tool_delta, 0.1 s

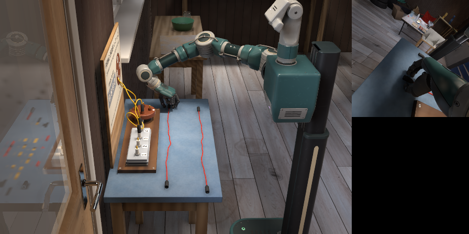R -38 985 1860, 4 99 9, 100 -4 -2, 28, tips 16 26 124, 24 68 125, 6 69 125, -10 40 66, -21 39 59. Base. Camera 1001, 0 49 87, 100 0 0

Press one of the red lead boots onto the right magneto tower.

R501501502499500500492t499504500i500496500m500495500r500500499l500500499 B500500500
